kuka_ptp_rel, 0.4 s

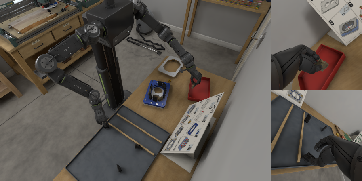R joints 60 96 -113 118 5 -41 108, 324 -472 938, 0 0 -100, 86 -51 0, 30, tips 13 18 105, 20 60 105, 5 61 106, -8 34 56, -18 33 50. L joints 47 20 -54 66 22 -55 42, 659 135 949, 5 -1 -100, -100 1 -5, 5, tips 13 -28 104, 20 -47 105, 5 -45 106, -9 -35 47, -18 -35 43. Torso joints 885. Base. Camera 823 -736 1873, -41 48 -78, 80 59 -5

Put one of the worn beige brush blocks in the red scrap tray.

L: PTP_REL {A1 -0.41, A2 -3.50, A3 -0.13, A4 -9.33, A5 -1.32, A6 6.79, A7 -0.93}
L: GRIP(0.0)
L: SET_thumb({thumb_x -1.4, thumb_y 0.3, thumb_z 0.3})
L: SET_middle({middle_x -0.3, middle_y 1.0, middle_z -0.9})
L: SET_ring({ring_x 0.2, ring_y -0.8, ring_z -0.9})
